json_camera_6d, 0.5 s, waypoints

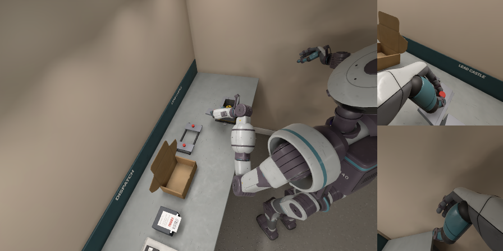R 744 -445 1281, -59 3 80, 55 -71 44, 43, tips 22 26 153, 34 90 154, 9 89 155. L 193 -100 1398, -13 -14 98, 94 -34 8, 4, tips 21 -41 153, 25 -76 155, 9 -56 79. Base. Camera 1204, -17 -61 -77
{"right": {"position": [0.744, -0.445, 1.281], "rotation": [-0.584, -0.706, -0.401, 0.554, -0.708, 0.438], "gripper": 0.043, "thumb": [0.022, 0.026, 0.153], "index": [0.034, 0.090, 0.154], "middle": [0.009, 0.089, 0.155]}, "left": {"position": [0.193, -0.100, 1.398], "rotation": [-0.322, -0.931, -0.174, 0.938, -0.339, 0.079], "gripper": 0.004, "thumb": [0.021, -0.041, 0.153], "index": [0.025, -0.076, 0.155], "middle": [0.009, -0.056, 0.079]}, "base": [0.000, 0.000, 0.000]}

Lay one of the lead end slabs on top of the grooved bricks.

{"right": {"position": [0.745, -0.445, 1.280], "rotation": [-0.584, -0.705, -0.403, 0.554, -0.709, 0.438], "gripper": 0.043, "thumb": [0.022, 0.026, 0.153], "index": [0.034, 0.090, 0.154], "middle": [0.009, 0.089, 0.155]}, "left": {"position": [0.270, -0.152, 1.399], "rotation": [-0.328, -0.928, -0.179, 0.937, -0.344, 0.067], "gripper": 0.000, "thumb": [0.031, -0.073, 0.139], "index": [0.030, -0.044, 0.141], "middle": [0.009, -0.055, 0.078]}, "base": [0.000, 0.000, 0.000]}
